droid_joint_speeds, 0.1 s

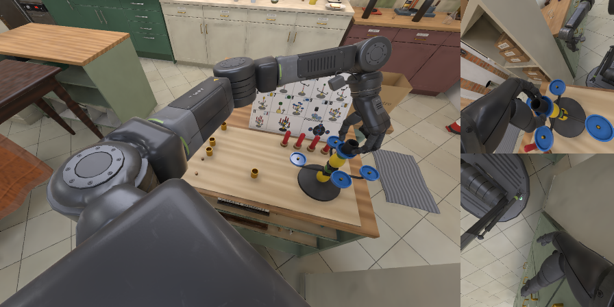R joints -32 12 1 117 0 -108 0, 39 -296 735, -86 -17 -48, 50 -9 -86, 96, tips 15 -12 123, 24 105 124, 6 106 125, -10 40 66, -21 39 60. L joints 85 18 -76 63 111 -82 -62, 516 23 1075, 0 3 -100, 27 96 2, 35, tips 15 -23 124, 24 -73 125, 6 -74 125, -9 -41 59, -22 -40 53. Torso joints 370. Base. Head 44 53. Camera 45 51 1454, 43 42 -80, 69 -72 0

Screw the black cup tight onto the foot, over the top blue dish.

[0.00, 0.00, 0.00, -0.01, 0.00, 0.00, 0.00, 0.00, 0.000, 0.000, 0.000, 0.000, 0.000, 0.000, 0.000, 0.000, 0.000, 0.000, 0.000, 0.000, 0.000, 0.000, 0.000, 0.11, 0.44, -0.32, 1.00, -0.87, 0.93, 2.31, 0.63, 0.000, 0.000, 0.000, 0.000, 0.000, 0.000, 0.000, 0.000, 0.000, 0.000, 0.000, 0.000, -0.001, -0.009, 0.005, 0.002, 0.000, 0.000, -0.01, 0.00, 0.00]
